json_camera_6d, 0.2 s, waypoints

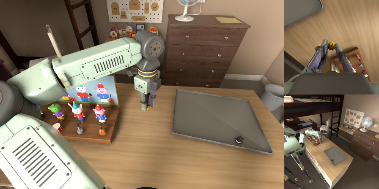R 18 39 556, 0 74 67, -58 55 -60, 23. Base. Head 5 42. Camera 1351, 0 -74 -67
{"arm": {"position": [0.018, 0.039, 0.556], "rotation": [0.814, 0.386, -0.434, -0.580, 0.548, -0.603], "gripper": 0.023}, "base": [0.000, 0.000, 0.000], "head": [0.086, 0.733]}

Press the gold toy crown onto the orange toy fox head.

{"arm": {"position": [-0.049, 0.021, 0.547], "rotation": [0.798, 0.405, -0.447, -0.603, 0.534, -0.592], "gripper": 0.018}, "base": [0.000, 0.000, 0.000], "head": [0.101, 0.734]}
